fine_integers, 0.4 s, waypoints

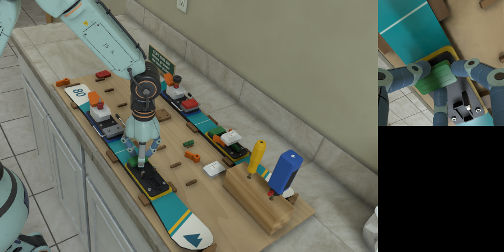R 362 -165 60, 1 0 -100, 50 -87 0, 30, tips 0 -22 146, 20 11 146, -21 11 146. Base. Camera -25 -763 750, 53 58 -62, 80 -59 13
36160,-16536,5991,30346,8098,137,2970,0,-2245,14630,1954,1058,14561,-2099,1139,14601,0,0,0

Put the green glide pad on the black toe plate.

36223,-16530,5533,30336,8229,-221,1443,0,-1708,14412,1434,767,14370,-1482,655,14307,-5,-8,0
